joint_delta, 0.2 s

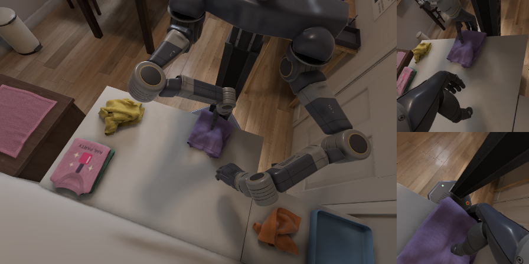R joints -4 92 -118 112 93 -58 -66, 221 9 818, 42 -2 -91, -91 4 -42, 71, tips 15 4 125, 21 90 126, 4 90 125, -13 88 122, -27 90 109. L joints 37 83 -88 77 105 -88 -86, 481 161 903, 15 21 -97, 56 79 26, 49, tips 15 -15 124, 21 -79 125, 4 -79 125, -13 -80 122, -28 -82 109. Torso joints 546. Base. Camera 657 34 1615, -41 -9 -91, -37 92 7

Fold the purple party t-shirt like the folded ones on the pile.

R500501501501501499501497t500501500i500498500m500499500r500498500l500498500 Lt500500500i500500500m500500500r500500500l500500500 B500500500
